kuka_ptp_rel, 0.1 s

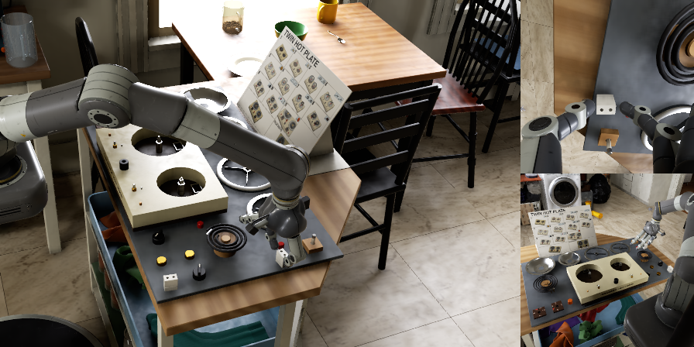R joints 54 55 32 72 -39 68 -139, 636 -369 914, 11 10 -99, -11 99 9, 37, tips 0 -31 176, 30 125 157, 0 29 178, -30 125 157. Torso joints 764. Base. Camera -41 -1405 2050, 40 70 -59, 89 -45 8

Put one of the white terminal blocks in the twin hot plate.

PTP_REL {A1 -0.01, A2 0.00, A3 0.00, A4 0.05, A5 0.00, A6 -0.05, A7 0.04}
GRIP(37.6)
